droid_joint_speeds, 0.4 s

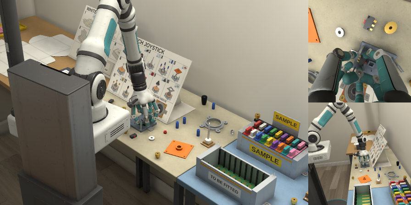R joints -16 42 118 -28 28 -3, 478 60 835, -3 -24 -97, 71 68 -19, 33, tips 0 -26 147, 25 -8 147, -12 -17 93, -16 21 147, -25 -8 146. Torso joints 746. Base. Camera -980 -1042 2034, 69 50 -52, 59 -81 0

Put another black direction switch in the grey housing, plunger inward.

[-0.06, -0.33, 0.16, 0.27, 0.03, -1.16, 0.79, 0.000, 0.000, 0.000, 0.000, 0.000, 0.000, 0.000, 0.000, 0.000, 0.000, 0.000, 0.000, 0.000, 0.000, 0.000, 0.000, 0.000, 0.000, 0.000]
